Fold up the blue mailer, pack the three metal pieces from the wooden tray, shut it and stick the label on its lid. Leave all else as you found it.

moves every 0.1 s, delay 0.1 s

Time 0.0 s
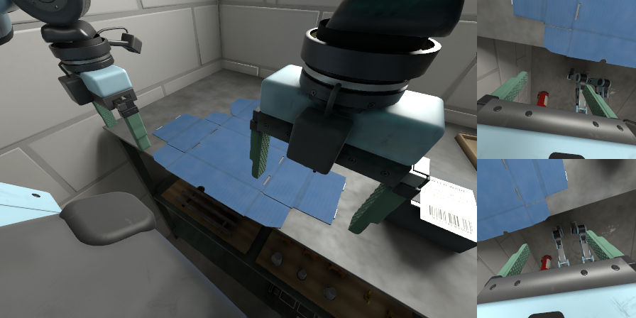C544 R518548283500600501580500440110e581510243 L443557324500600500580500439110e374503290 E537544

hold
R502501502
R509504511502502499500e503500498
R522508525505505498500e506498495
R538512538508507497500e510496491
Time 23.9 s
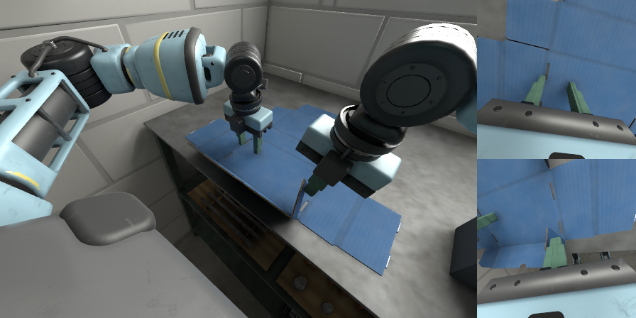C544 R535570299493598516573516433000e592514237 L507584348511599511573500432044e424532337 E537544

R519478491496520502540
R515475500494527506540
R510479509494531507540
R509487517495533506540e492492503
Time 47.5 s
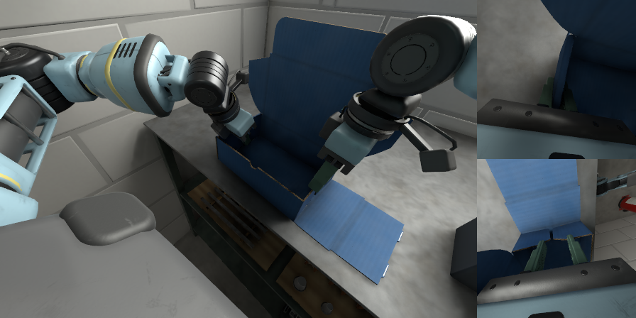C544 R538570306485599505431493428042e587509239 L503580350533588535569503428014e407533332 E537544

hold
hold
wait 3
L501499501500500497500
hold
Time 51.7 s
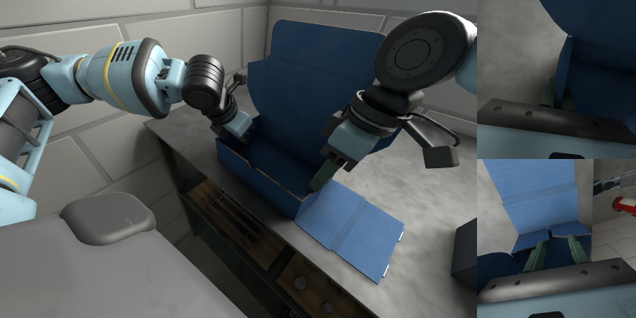C544 R538570306481598502431488428044e587510239 L503581351537586535569500427010e406534331 E537544

L500514501
hold
hold
L500517500
L500520500
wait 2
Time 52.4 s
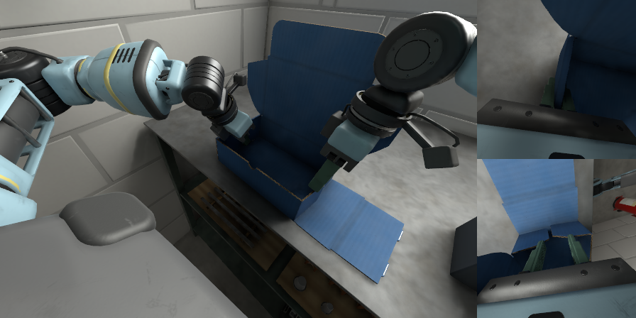C544 R538570306481598502431489428044e587510240 L503582351537586535569500427009e406535332 E537544

L499520501500500501503
hold
hold
hold
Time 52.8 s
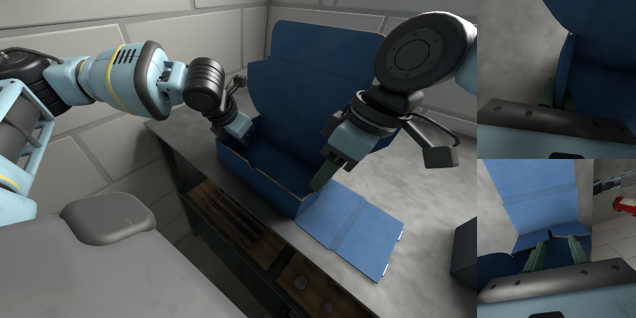C544 R538570306481598502431488428045e587510239 L503583351535587534569500427012e406535332 E537544

hold
L500509503
L499502503
L499502504
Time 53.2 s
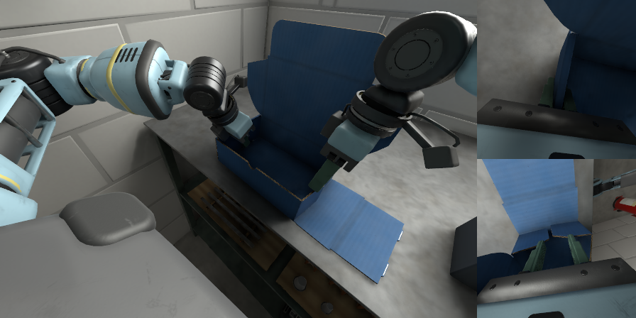C544 R538570306481598502431488428044e587510239 L502582351535588533569500427012e406535332 E537544

L499504505
L498507504
L498511504
L498514503
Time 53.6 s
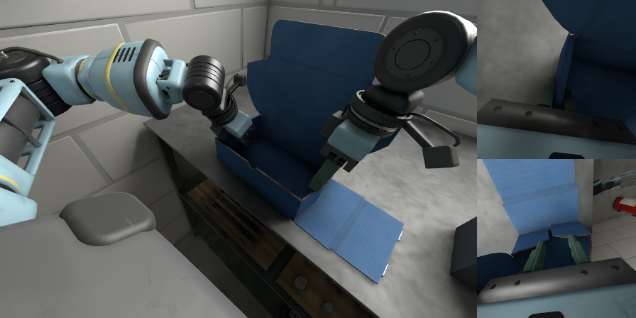C544 R538570306481598502431488428044e587510239 L502582351535587534569501428012e406535332 E537544

L498516503
hold
hold
hold
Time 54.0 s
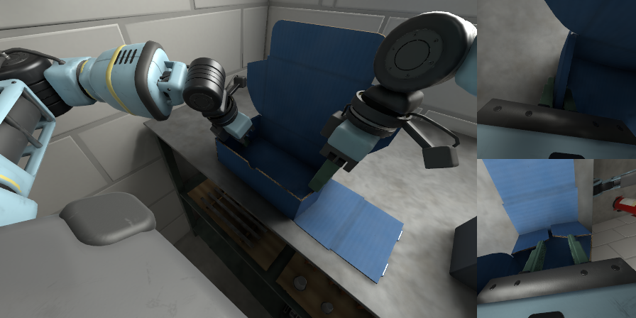C544 R538570306481598502431488428044e587510240 L502583351535587534569501428012e406535332 E537544

R501494501504496495460 L499513503
R504482499509490490460 L499511503
R512476491510481489463 L500510503
R521481480507474489500e514483476 L501509502501500498497
